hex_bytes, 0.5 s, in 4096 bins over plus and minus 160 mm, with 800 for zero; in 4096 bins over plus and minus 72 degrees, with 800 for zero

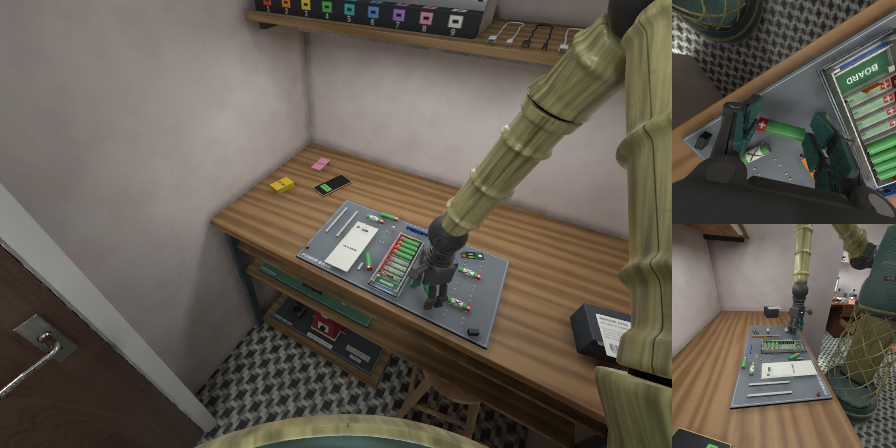R 253 732 495, 1 100 0, -22 0 98, 64. Base. Camera 797, 0 69 72, 100 0 0

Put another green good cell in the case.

80A9A66977FF801AFB878800800800
